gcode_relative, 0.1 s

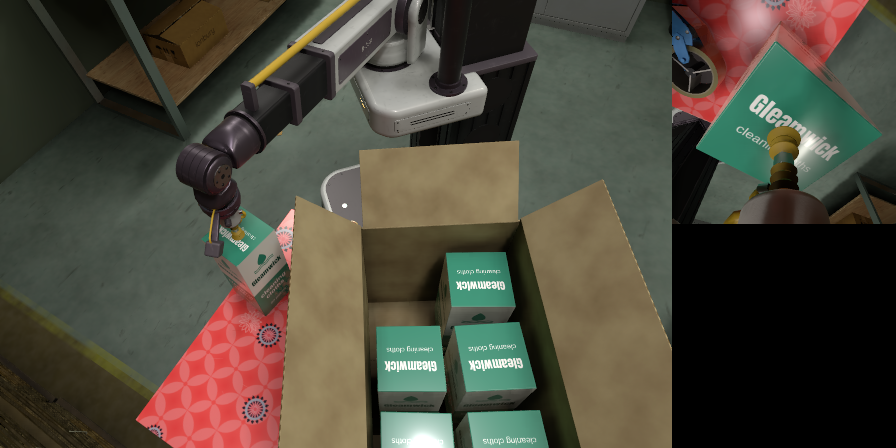R 495 458 954, 0 0 -100, 100 -2 0, 0. Camera 368 965 1662, -6 -56 -83, -96 26 -10

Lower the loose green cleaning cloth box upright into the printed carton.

G91 G1 X0.1 Y-0.1 Z3.3
